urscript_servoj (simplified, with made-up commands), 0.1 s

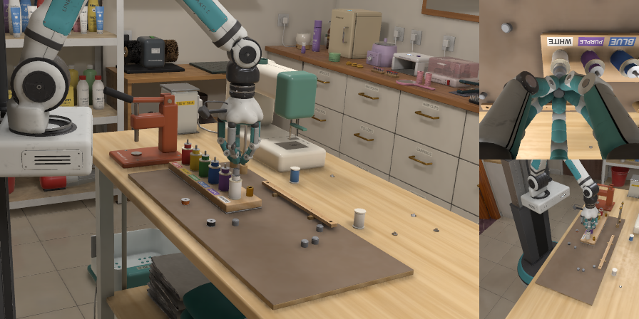R joints 0 16 119 0 45 -53, 509 -3 942, 0 -1 -100, 60 80 0, 11, tips 0 -12 147, 11 -4 147, 8 11 146, -8 11 147, -13 -4 146. Torso joints 653. Camera 179 -1447 1410, 21 93 -31, 98 -21 5
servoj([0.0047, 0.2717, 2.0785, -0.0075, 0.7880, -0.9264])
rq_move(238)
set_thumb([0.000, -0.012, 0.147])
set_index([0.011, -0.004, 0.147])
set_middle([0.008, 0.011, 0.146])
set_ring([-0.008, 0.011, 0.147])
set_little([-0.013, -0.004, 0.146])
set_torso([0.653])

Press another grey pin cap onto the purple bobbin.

servoj([-0.0838, 0.2341, 2.1183, 0.0016, 0.7900, -0.8452])
rq_move(255)
set_thumb([0.000, -0.002, 0.140])
set_index([-0.004, 0.002, 0.137])
set_middle([-0.001, -0.001, 0.138])
set_ring([0.001, -0.003, 0.137])
set_little([0.001, 0.000, 0.138])
